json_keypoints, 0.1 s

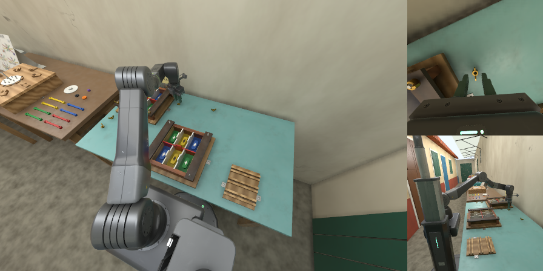R 301 -698 44, 0 0 -100, -96 27 0, 30. Base. Head -68 56. Camera -143 -70 710, 21 -52 -83, -93 -37 0
{"arm": {"points": [300.9, -698.2, 164.1, 324.9, -705.1, 44.1, 276.7, -691.4, 44.2]}, "base": [0.0, 0.0, 0.000], "head": [-1.193, 0.979]}

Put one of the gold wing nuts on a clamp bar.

{"arm": {"points": [300.1, -698.6, 159.2, 324.0, -705.4, 39.2, 275.9, -691.8, 39.3]}, "head": [-1.191, 0.978]}
